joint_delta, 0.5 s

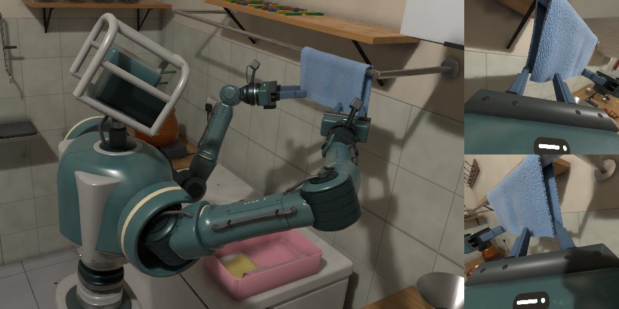R joints 128 45 -121 101 138 18 156, 613 -99 577, 76 63 19, 64 -77 1, 49. L joints 56 -4 5 100 44 -66 159, 616 101 571, 75 -64 17, -65 -76 1, 49. Torso joints 502. Base. Camera -292 -929 927, 51 77 -39, 85 -53 8

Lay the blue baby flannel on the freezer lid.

L503503502496503497499500 B500500500
